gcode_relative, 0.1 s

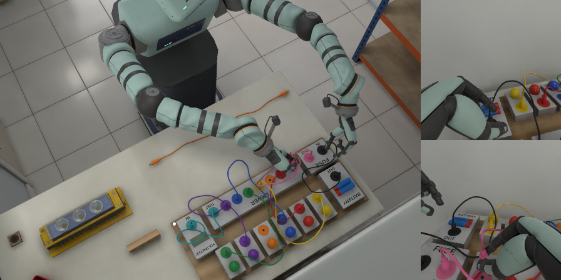R 770 72 938, 11 65 -75, 99 -16 0, 2, tips 11 28 105, 13 48 106, 5 37 56. L 808 175 987, 11 -62 -78, -98 -18 0, 10, tips 13 -23 105, 13 -55 106, 5 -36 63. Base. Camera 1042 -359 2180, -34 18 -92, 49 87 -1

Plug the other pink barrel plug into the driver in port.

T1 G91 G1 X-0.1 Y0.6 Z-5.9 A0.0 B0.0 C0.0 S0.0
T2 G91 G1 X0.0 Y0.0 Z0.0 A0.0 B0.0 C0.0 S9.4
